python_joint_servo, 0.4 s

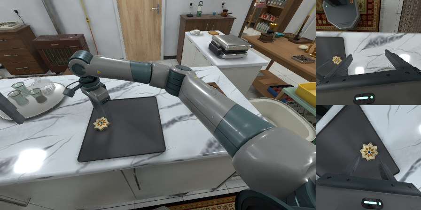R joints 81 2 -76 83 -101 102 -47, 596 100 949, 0 0 -100, 81 59 0, 69. L joints -28 128 32 114 -60 76 -140, 503 379 1102, 0 0 -100, 0 100 0, 128. Torso joints 680. Base. Head -17 44. Camera 134 -21 1414, 68 -21 -70, -29 -96 0
right.servo_j([1.418, 0.028, -1.321, 1.441, -1.759, 1.787, -0.825])
right.gripper.move(0.069)
left.servo_j([-0.496, 2.232, 0.564, 1.989, -1.052, 1.319, -2.447])
left.gripper.move(0.128)
torso.move(0.680)
base.move(0.000, 0.000, 0.000)
head.move(-0.296, 0.770)

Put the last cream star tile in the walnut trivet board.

right.servo_j([1.392, 0.033, -1.340, 1.445, -1.780, 1.763, -0.827])
head.move(-0.295, 0.771)
